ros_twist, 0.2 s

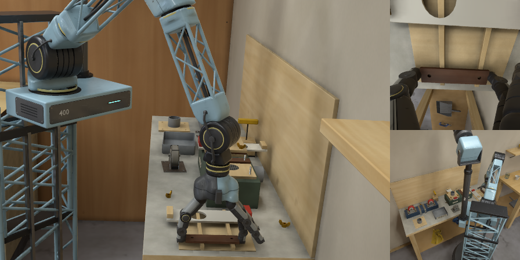R 699 2 29, 0 0 -100, 75 66 1, 135, tips 0 -81 177, 30 118 163, 0 77 179, -30 119 161. Camera 1332 -962 672, -57 77 -30, 79 61 6

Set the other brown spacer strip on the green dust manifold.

twist: {linear: {x: 0.001, y: 0.001, z: 0.021}, angular: {x: 0.00, y: 0.00, z: 0.00}}
gripper: {position: 0.120}
thumb: {thumb_x: 0.000, thumb_y: 0.000, thumb_z: 0.000}
index: {index_x: 0.000, index_y: -0.020, index_z: 0.013}
middle: {middle_x: 0.000, middle_y: 0.000, middle_z: 0.000}
ring: {ring_x: 0.000, ring_y: -0.032, ring_z: 0.023}
